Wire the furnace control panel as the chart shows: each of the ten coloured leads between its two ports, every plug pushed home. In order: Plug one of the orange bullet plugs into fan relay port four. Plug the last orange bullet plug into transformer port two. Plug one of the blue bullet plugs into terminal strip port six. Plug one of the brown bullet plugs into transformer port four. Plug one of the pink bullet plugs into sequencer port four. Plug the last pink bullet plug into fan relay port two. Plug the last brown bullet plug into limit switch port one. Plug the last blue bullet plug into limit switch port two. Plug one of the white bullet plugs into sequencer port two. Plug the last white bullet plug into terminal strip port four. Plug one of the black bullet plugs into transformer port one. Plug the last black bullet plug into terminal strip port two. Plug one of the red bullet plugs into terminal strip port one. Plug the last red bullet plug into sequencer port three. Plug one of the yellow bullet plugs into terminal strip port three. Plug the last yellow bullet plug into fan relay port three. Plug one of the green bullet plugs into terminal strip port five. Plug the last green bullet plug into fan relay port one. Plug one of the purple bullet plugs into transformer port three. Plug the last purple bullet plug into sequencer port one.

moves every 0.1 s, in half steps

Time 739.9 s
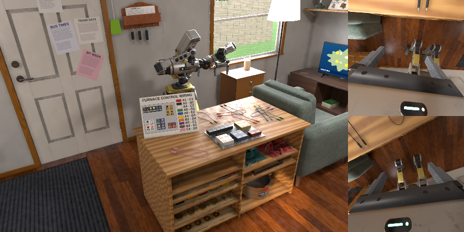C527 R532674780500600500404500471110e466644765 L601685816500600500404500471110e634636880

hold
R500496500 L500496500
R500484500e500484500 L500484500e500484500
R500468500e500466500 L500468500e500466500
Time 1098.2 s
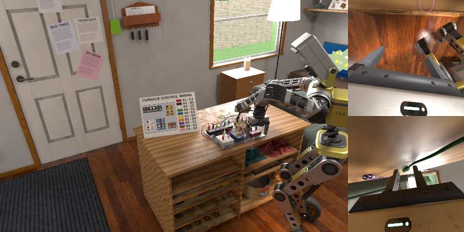C527 R636742740528557577406500534037e679669687 L618705581500600500597500526110e612611520

hold
hold
hold
hold
hold
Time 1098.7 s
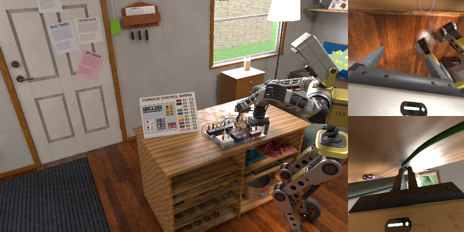C527 R636742740528557577406500534011e679669687 L618705581500600500597500526110e612611520

R499470498497504502500
R499440498491510504500
R499420498486520507500
R499416496479526509500
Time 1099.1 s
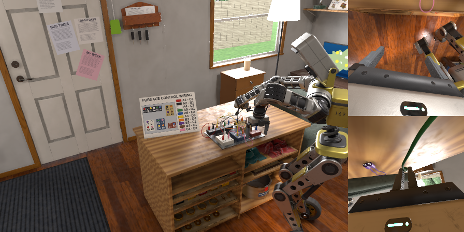C527 R636731739531563571409499541011e681661691 L618705581500600500597500526110e612611520

R497414492478528510500e504442514
R497414492479530512500
R497412492480530513500
R497414492481528515500
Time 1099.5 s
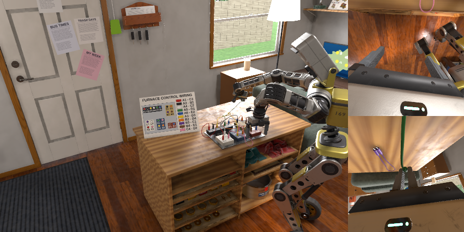C527 R636713738539576552420500559011e682650694 L618705580500600500597500526110e612611520

R495414489484528515500
R492416481484528515500
R488420472482528517500
R485428462483530518500
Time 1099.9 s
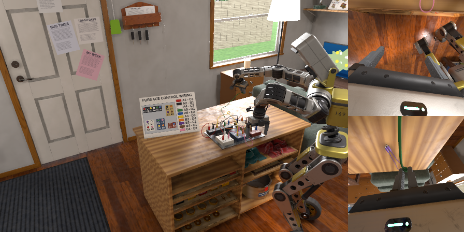C527 R634694734537586534434500575011e682642694 L618705581500600500597500526110e612611520

R477444448486530519500
R471460435488528518500e500476493
R470480426489528519500e501486502
R468494423487528520500e508494504
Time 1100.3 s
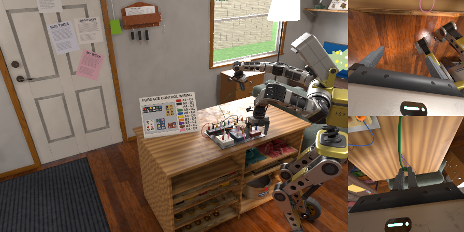C527 R628685720530594518451499587011e682637693 L618705580500600500597500526110e612611520

R467500421488528522500
R466500419491530523500
R468500418491530523500
R469502420492528524500
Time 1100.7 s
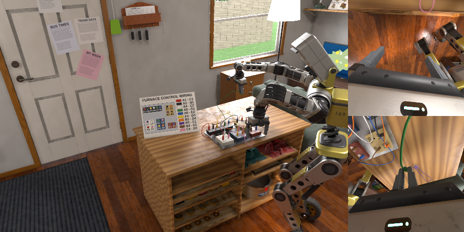C527 R621685703516599505472499596011e684637695 L618705580500600500597500526110e612611520

R467502421494528523500
R467500421495530525500e506498506
R466500419497530524500
R468498418497528524500
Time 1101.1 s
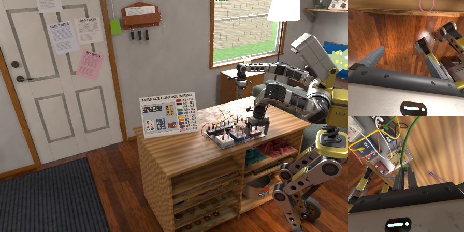C527 R615685685499600501493499600011e686638697 L618705581500600500597500526110e612611520

R466500419499528524500
R467500421500528526500
R467500421502528525500
R466500419504528524500
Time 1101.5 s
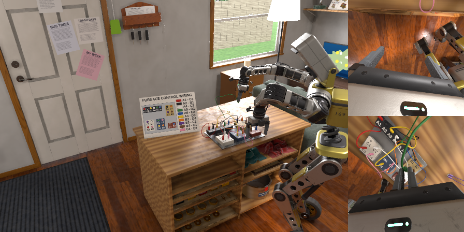C527 R608685668481598503514499599011e684639695 L618705581500600500597500526110e612611520

R466506419504530524500e469496475
R468514423505530523500e466496470
R472530432508528523500e464504467
R476550442508528523500
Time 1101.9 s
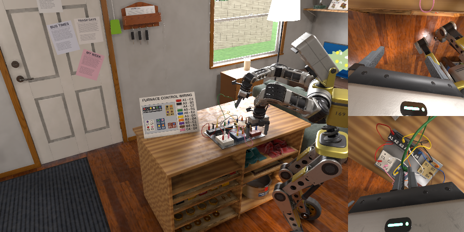C527 R601689651466593514535499594011e676639688 L618705580500600500597500526110e612611520

R484568458508528523500
R490580473510528522500
R495586484510528519500
R496588491511524517500e477548469
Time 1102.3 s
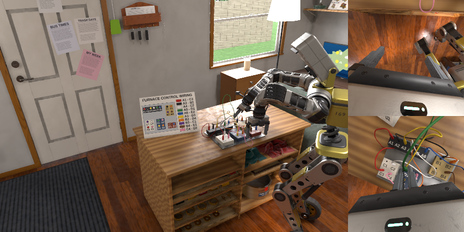C527 R598705645456585528554500584011e670647682 L618705581500600500597500526110e612611520

R497590495507514510500e482544473
R499590498e493548483
R503572501e498540489
R502546499500500500500e500526493
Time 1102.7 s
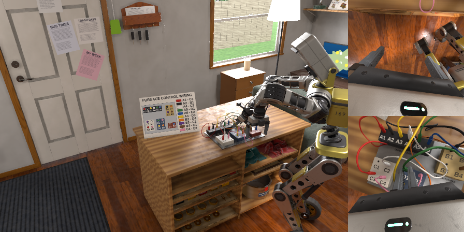C527 R598723644454582534559500581010e668657678 L618705581500600500597500526110e612611520

R500528500e498514494
R500516500
hold
R500502500
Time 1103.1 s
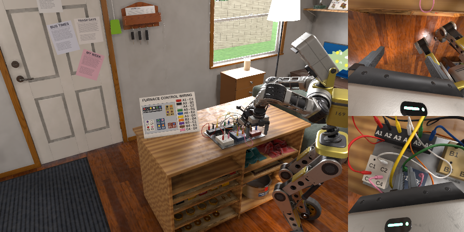C527 R598728644454582534559500581010e668659677 L618705581500600500597500526110e612611520

hold
hold
R500506500
R500512500
R500516500
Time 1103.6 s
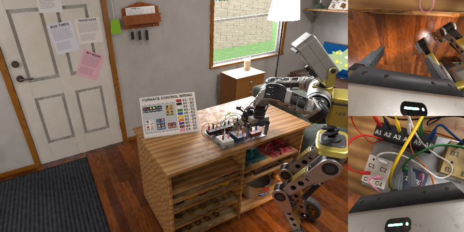C527 R598729644454582534559500581010e668660676 L618705581500600500597500526110e612611520

R500514500
R500516500
R500524500
R500530500500500500500
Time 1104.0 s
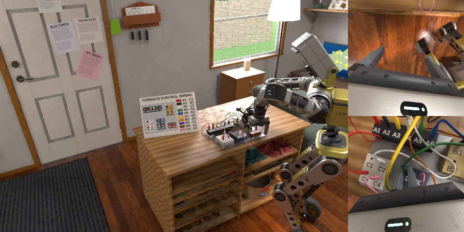C527 R598731644454582534559500581010e668662676 L618705580500600500597500526110e612611520

R498534501
R500528500
hold
R500520500
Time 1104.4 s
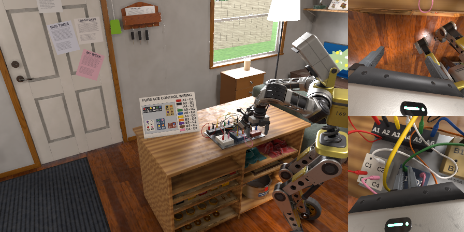C527 R598732644452580536560500580011e668663675 L618705580499600500597501526110e612611520

R500512500
R500510500
hold
hold
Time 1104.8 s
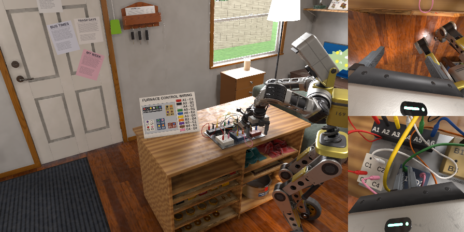C527 R598732644453581535559500580010e668663676 L618705580500600500597500526110e612611520

hold
R500502500500500500500
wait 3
R500500500500500500500
hold
hold
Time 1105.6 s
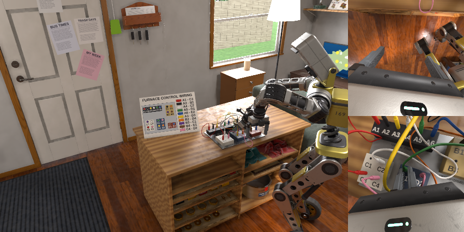C527 R598732644453581535559500580010e668663676 L618705581500600500597500526110e612611520

hold
R500500500500500500515
R500500500500500500509
hold
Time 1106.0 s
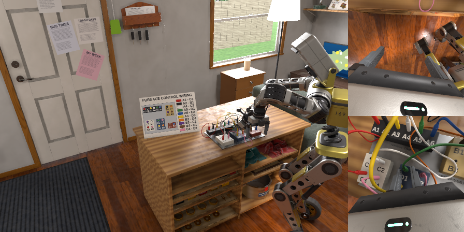C527 R598732644453581535559500580019e668663676 L618705581500600500597500526110e612611520

hold
hold
R507478496498500497500
R515446490
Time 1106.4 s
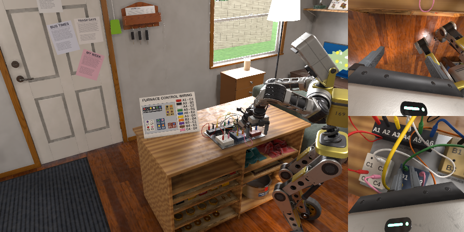C527 R599729643454582534560500580019e668662676 L618705581500600500597500526110e612611520

R520416487
R523400485e501442516
R523398487496504498500
R521404491491514494500
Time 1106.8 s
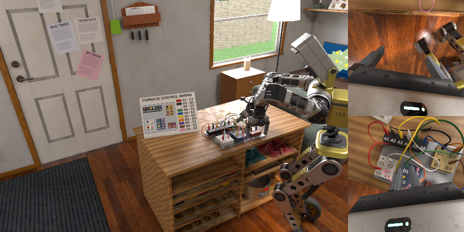C527 R603711640454582534560501580019e669651680 L618705580500600500597500526110e612611520

R517412501483522489500
R514420507478526485500
R515428519477528484500e510466512
R521438532477528484500
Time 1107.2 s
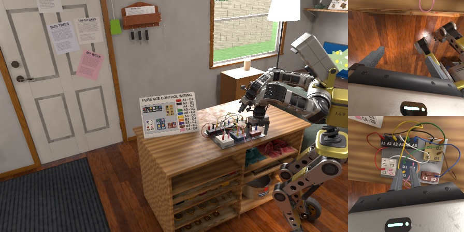C527 R607691643470592527576505565019e670644682 L618705580500600500597500526110e612611520

R530452545477528487500
R537470557476526485500
R540484565476526485500
R541494566474526486500
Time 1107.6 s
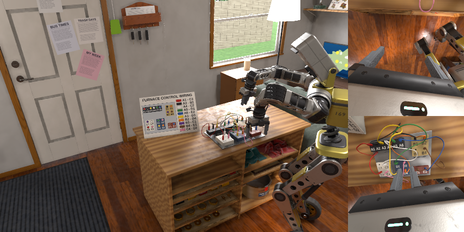C527 R615685655485598514588507548019e678642690 L618705581500600500597500526110e612611520

R543500565475526488500
R544502567475526488500e556510542
R542500568473528489500e560508540
R542500568473528489500
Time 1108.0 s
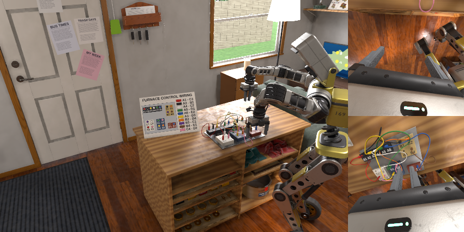C527 R624685670494600496596506528019e690645700 L618705581500600500597500526110e612611520

R545502568473526489500
R545502568475526490500
R546500570473526492500
R546500570474528493500
